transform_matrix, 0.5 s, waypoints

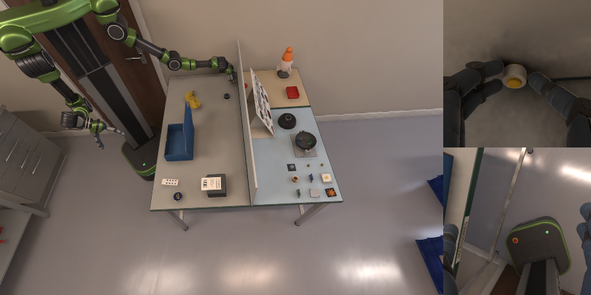R 405 -175 1011, 31 13 -94, -26 -94 -22, 126, tips 0 -75 146, 12 74 147, -12 74 147. L 381 850 824, 29 23 -93, -61 80 0, 26, tips 0 21 146, 12 -23 146, -12 -23 146. Base. Camera 1386 -95 2003, -42 31 -85, 66 75 -5
right matrix: 0.914 -0.255 0.315 0.405 -0.308 -0.942 0.130 -0.175 0.264 -0.216 -0.940 1.011; gripper: 0.126; thumb: 0.000 -0.075 0.146; index: 0.012 0.074 0.147; middle: -0.012 0.074 0.147
left matrix: -0.739 -0.606 0.295 0.381 -0.562 0.795 0.228 0.850 -0.373 0.003 -0.928 0.824; gripper: 0.026; thumb: 0.000 0.021 0.146; index: 0.012 -0.023 0.146; middle: -0.012 -0.023 0.146
base: 0.000 0.000 0.000

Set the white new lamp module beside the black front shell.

right matrix: 0.914 -0.255 0.315 0.405 -0.308 -0.942 0.130 -0.174 0.264 -0.216 -0.940 1.011
left matrix: -0.739 -0.606 0.295 0.381 -0.562 0.795 0.228 0.850 -0.373 0.003 -0.928 0.823; gripper: 0.005; thumb: 0.000 0.011 0.144; index: 0.012 -0.017 0.146; middle: -0.012 -0.017 0.146
